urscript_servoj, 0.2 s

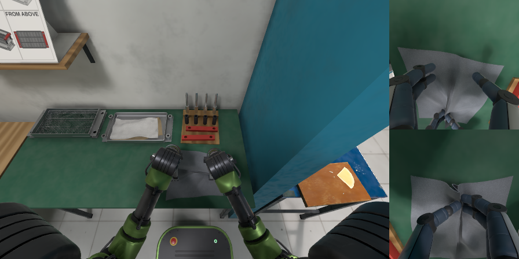R joints -29 -12 125 -19 -77 -152, 402 -83 815, -1 0 -100, -100 1 1, 0, tips 0 4 141, 12 20 145, -12 22 145. L joints -28 -11 129 -17 -81 -156, 403 87 845, -1 0 -100, 100 -1 -1, 69, tips 0 44 145, 12 -42 146, -12 -42 147. Torso joints 578. Base. Head 0 55. Camera 104 0 1573, 57 0 -82, 0 -100 0
servoj([-0.5011, -0.2167, 2.1732, -0.3235, -1.3417, -2.6602]) # right
rq_move(255) # right
set_thumb([0.000, 0.004, 0.141]) # right
set_index([0.012, 0.020, 0.145]) # right
set_middle([-0.012, 0.022, 0.145]) # right
servoj([-0.4833, -0.1947, 2.2442, -0.2997, -1.4195, -2.7159]) # left
rq_move(116) # left
set_thumb([0.000, 0.044, 0.145]) # left
set_index([0.012, -0.042, 0.146]) # left
set_middle([-0.012, -0.042, 0.147]) # left
set_torso([0.578])
set_base([0.000, 0.000, 0.0000])
set_head([-0.0013, 0.9586])

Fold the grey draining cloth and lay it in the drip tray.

servoj([-0.4999, -0.2138, 2.1737, -0.3230, -1.3444, -2.6621]) # right
set_thumb([0.000, 0.020, 0.132]) # right
set_index([0.012, 0.004, 0.140]) # right
set_middle([-0.012, 0.008, 0.141]) # right
rq_move(115) # left
set_base([0.000, 0.000, -0.0002])
